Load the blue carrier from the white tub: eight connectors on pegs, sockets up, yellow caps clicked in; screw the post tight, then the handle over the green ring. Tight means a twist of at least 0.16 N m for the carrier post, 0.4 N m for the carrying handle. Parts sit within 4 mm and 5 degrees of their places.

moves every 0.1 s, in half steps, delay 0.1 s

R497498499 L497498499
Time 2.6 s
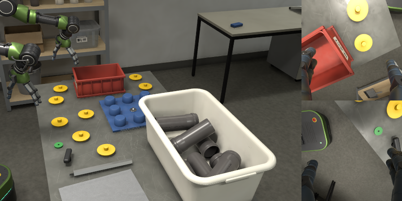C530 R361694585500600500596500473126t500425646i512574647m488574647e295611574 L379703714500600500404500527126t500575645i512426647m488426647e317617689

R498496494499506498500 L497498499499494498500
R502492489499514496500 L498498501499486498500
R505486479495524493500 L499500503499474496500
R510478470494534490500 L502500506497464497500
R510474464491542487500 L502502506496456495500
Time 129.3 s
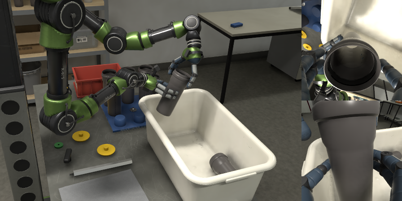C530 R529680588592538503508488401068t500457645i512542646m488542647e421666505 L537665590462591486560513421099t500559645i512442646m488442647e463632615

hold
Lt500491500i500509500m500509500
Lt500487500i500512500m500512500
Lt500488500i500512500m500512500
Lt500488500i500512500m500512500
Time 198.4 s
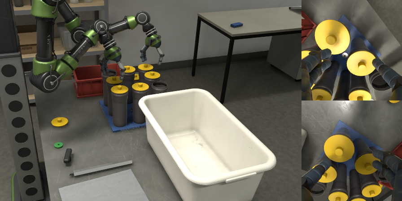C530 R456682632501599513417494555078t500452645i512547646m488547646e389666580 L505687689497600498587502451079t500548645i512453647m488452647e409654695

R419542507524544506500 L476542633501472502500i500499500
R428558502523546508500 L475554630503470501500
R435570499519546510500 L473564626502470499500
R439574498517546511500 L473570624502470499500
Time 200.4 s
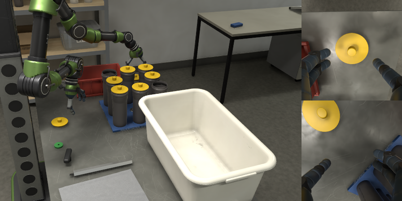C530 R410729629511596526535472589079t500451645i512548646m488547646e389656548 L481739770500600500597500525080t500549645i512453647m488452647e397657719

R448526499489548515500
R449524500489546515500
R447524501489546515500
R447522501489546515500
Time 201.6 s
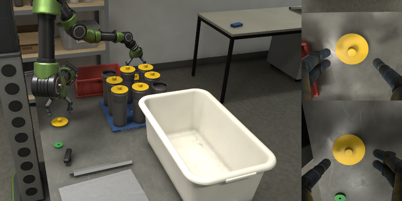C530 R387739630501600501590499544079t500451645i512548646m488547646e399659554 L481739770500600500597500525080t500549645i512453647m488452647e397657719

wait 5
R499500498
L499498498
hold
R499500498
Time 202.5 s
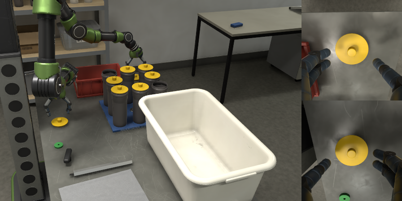C530 R386739629500600500591500542079t500451645i512548646m488547646e399659554 L481739770500600500597500525080t500549645i512453647m488452647e397657719

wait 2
R499514498t500509500i500491500m500491500 L500512500t500491500i500508500m500508500
R497528497t500512500i500488500m500487500 L501528502t500488500i500511500m500512500
R496544495t500512500i500488500 L501542502t500488500i500511500
R496548495t500512500i500488500m500488500 L501548502t500488500i500512500m500512500
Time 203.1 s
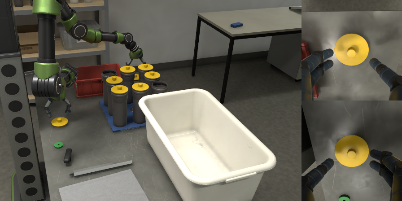C530 R386742629500600500591500542063t500459645i512540647m488539646e399660554 L482742770500600500597500525064t500541645i512460647m488460647e398656719

R497544497t500512500i500488500m500488500 L500542500t500488500i500512500m500512500
R497534499t500512500i500488500m500488500 L500532500t500488500i500513500m500512500
R497520499t500512500i500488500m500488500 L497520499t500488500i500513500m500512500
Rt500512500i500488500m500488500 Lt500488500i500513500m500513500
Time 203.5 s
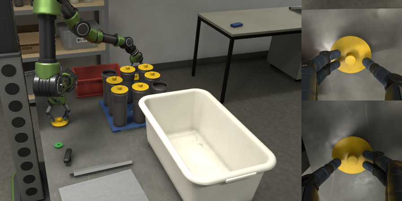C530 R386749629500600500591500541033t500475646i512525647m488524646e399660556 L482749771499600500597501525034t500525645i512475647m488474647e402654722

Rt500512500i500488500m500488500 Lt500488500i500512500m500513500
Rt500506498i500495499m500495499 Lt500496499i500504499m500504499
R499500498t500503500i500497500m500498500 Lt500488495i500511496m500510496
Rt500506498i500496499m500496499 Lt500480490i500517493m500516493
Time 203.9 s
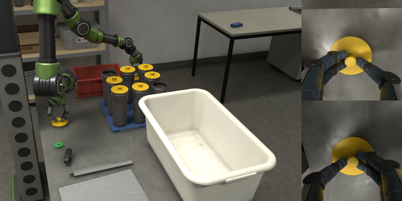C530 R385749629500600500591500542015t500484645i512516646m488516646e399660557 L482749771500600500597500525015t500516645i512485646m488484646e402653722

Rt500515494i500488496m500488496 Lt500476488i500520492m500519492
Rt500523488i500482492m500481492 Lm500519493
Ri500482492m500481492
R497496499t500516493i500487495m500485494 Li500520491m500518492
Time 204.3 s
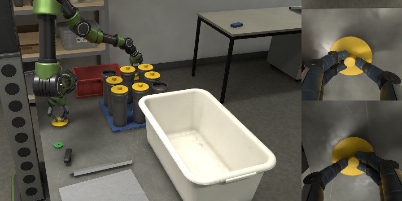C530 R386749629500600500591500542010t500487644i512514646m488515646e399660556 L482749771500600500597500525011t500513643i512486646m488486646e402653722

R497476499t500512495i500489496m500487495
R500450500
R506420510504506499500
R515398522507512497500 Lt500479490i500519492m500517493
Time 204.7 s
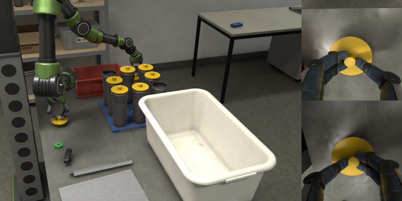C530 R386745629500600500591500542011t500486644i512514646m488515646e399660555 L482749771500600500597500525010t500513644i512486646m488486646e402653722

R527388543511520496500t500514495i500488496
R539386558514528492500t500516493i500486494m500485494 L499494498
R552390574518534491500t500518492i500485494m500483493 L500476500
R562396583520540490500i500484493 L499452496
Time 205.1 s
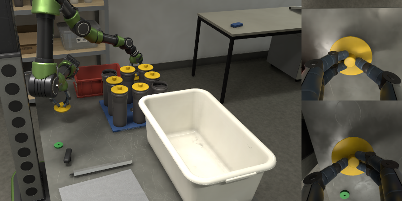C530 R390728636502600506595496531011t500486644i512514646m488515646e397659553 L482749771500600500597500525010t500513644i512486646m488486646e402653722

R571404589521542492500i500485494 L494424483500504500500
R571414584521542492500t500517492 L489410470500508500500
R553438559515530494500 L489428470
R529466532 Lt500480491
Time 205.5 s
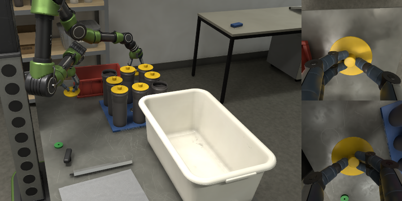C530 R401713650509598516599490508010t500486644i512514646m488514646e392661558 L481738768500600500597500522010t500513644i512486646m488486646e396657718

R511486511 L496484491
Rt500511496i500490496m500488496
Rm500489496
hold
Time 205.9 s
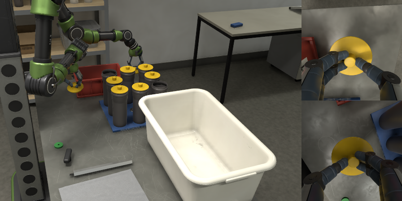C530 R404710652511598518599489503011t500486644i512514646m488515646e392662561 L480735766500600500598501521010t500513644i512486646m488486646e394659716

R511486513503508497500t500511496 L492480484500504500500
R538462539507520497500 L483448457500512500500t500481491i500518492m500516493
R567436562513532495500i500491497 L473420429500520500500
R586422572516538496500 L465404409500526500500
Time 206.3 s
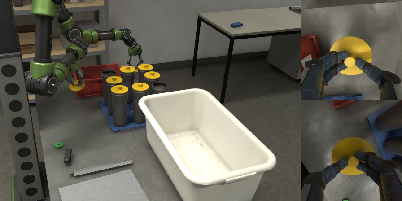C530 R407707656513597519599488498011t500486645i512514646m488515646e392662562 L479731763500600500598500518010t500513644i512486646m488486646e392660714

R596418572514542497500 L459404400500528500500
R605422567512542498500 L455406395501528502500
R614428561510544498500 L455410393501528502500
R623438553506546500500t500510497m500490496 L454412391499530503500
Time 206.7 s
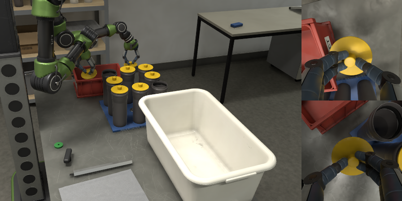C530 R423694667518596522596488475011t500486645i512514646m488515646e393665575 L473716748500600501600500503010t500513644i512486646m488486646e381664706

R630452542505548502500 L451414390498530501500
R636466529502548506500t500510496i500492497 L450418386498532501500
R639480515499550509500t500511495i500491496m500489495 L447420385498532501500
R640486502497550510500t500512495i500490496m500488495 L447424383498532501500
